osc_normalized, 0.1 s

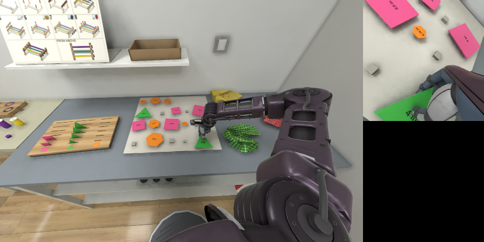R 398 -311 27, -37 18 -91, 82 -40 -41, 14, tips 12 24 104, 20 51 104, 5 51 104, -9 35 50, -18 34 45. Base. Head -28 47. Camera 121 -40 558, 60 -32 -73, -47 -88 0

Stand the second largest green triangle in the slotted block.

[-0.003, 0.003, 0.019, 0.000, 0.000, 0.000, 0.80, 0.000, 0.000, 0.000, 0.000, 0.000, 0.000, 0.000, 0.000, 0.000, 0.000, 0.000, 0.000, 0.000, 0.000, 0.000, 0.000, 0.000, 0.000, 0.000, 0.000]
